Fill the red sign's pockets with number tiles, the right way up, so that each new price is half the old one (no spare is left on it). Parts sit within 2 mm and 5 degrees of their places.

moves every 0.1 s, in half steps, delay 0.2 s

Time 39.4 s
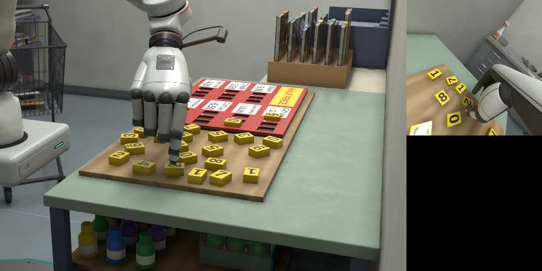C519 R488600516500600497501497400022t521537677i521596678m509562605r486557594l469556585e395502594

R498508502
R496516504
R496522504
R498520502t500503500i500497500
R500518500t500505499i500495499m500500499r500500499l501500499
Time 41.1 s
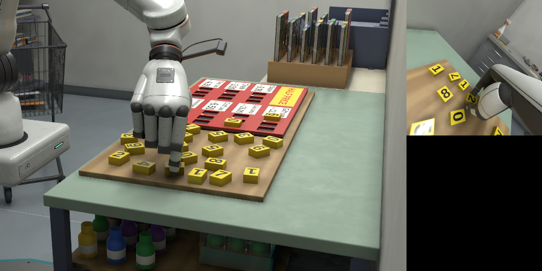C519 R488606516500600497501497400010t521544677i522589678m509562599r486557588l470556580e397503593

R501466518500488500500m500500496r500501496l500501497
R501470536500478500500
R503478566500460500500t501506498m500501497r500502498l500501498
R505484593500442500500
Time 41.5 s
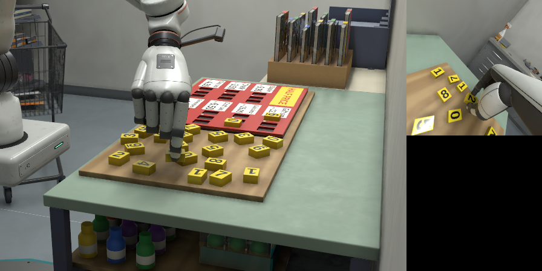C519 R488600519500600497507497400010t521544677i522589678m510562594r486558584l469558576e394501595

R508486611500432500500
R508488615500428498500
R509490619502426498500
R509492619502428498500
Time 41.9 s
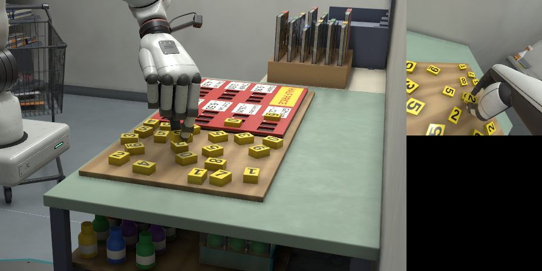C519 R490596539501600496548496412011t521544676i522589678m510563592r486560582l469559574e381497602

R510494617502434498500
R509496619504440500500
R511498619504446500500
R511498619504448498500
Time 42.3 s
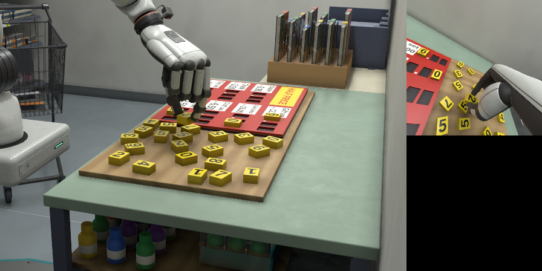C519 R492595564503600496585496447011t521544676i522589678m510563592r486560582l469559574e368496607

R509500619506452498500
R509500619506454500500
R511502619504454500500
R511502619504454500500
